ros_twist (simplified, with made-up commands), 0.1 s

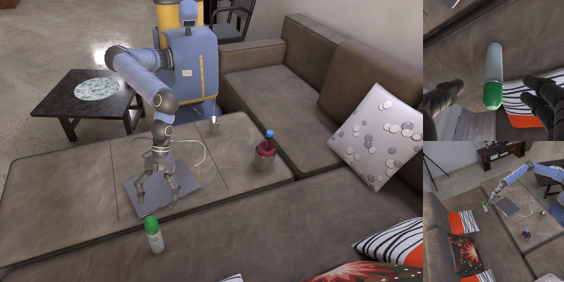R 1113 -446 222, 49 -28 -83, 49 87 0, 92, tips 0 -58 177, 15 56 178, -15 56 178. Camera 1680 -455 1018, -68 26 -68, 35 94 1

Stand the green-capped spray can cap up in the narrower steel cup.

twist: {linear: {x: 0.013, y: -0.014, z: 0.003}, angular: {x: 0.00, y: 0.00, z: 0.00}}
gripper: {position: 0.092}
thumb: {thumb_x: 0.000, thumb_y: 0.000, thumb_z: 0.000}
index: {index_x: 0.000, index_y: 0.000, index_z: 0.000}
middle: {middle_x: 0.000, middle_y: 0.000, middle_z: 0.000}
